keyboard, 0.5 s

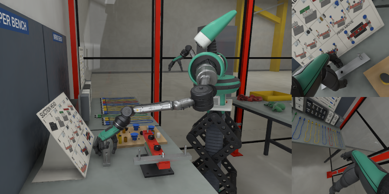R 271 159 1977, 0 100 1, -93 0 38, 96, tips 15 -12 123, 21 106 124, 4 106 125, -13 107 122, -28 104 102. L -181 458 944, 0 100 0, 98 0 18, 46, tips 15 -17 124, 24 -77 125, 7 -78 125, -10 -40 66, -21 -39 59. Base. Camera 463, 0 20 98, 100 -1 0

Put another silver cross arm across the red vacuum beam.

L> x34 thumb 0 -10 0 index 0 11 0 middle 0 14 0
